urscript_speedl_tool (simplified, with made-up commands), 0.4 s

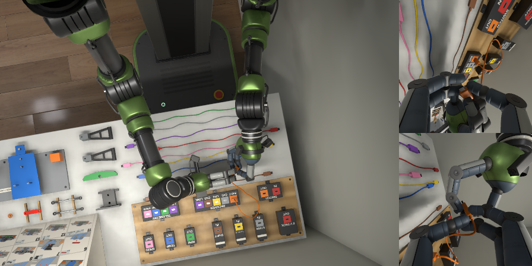R 114 1274 -25, 96 14 23, 15 -99 -5, 0, tips 0 -2 125, 12 13 134, -12 -2 125. L 120 1289 -21, -25 77 -59, 41 -47 -78, 3, tips 0 10 129, 12 -9 130, -12 -10 131. Base. Camera 1401, 0 100 8, 100 0 0

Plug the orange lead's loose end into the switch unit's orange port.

right: speedl(in_tool([0.000, 0.000, 0.000, 0.00, 0.00, 0.00]), a=5)
right: rq_move(255)
right: set_thumb([0.000, 0.000, 0.000])
right: set_index([0.000, 0.000, 0.000])
right: set_middle([0.000, 0.000, 0.000])
left: speedl(in_tool([0.000, 0.000, 0.000, 0.00, 0.00, 0.00]), a=5)
left: rq_move(246)
left: set_thumb([0.000, 0.009, 0.004])
left: set_index([0.000, -0.006, 0.001])
left: set_middle([0.000, -0.008, 0.003])
set_base([0.000, 0.000, 0.000])
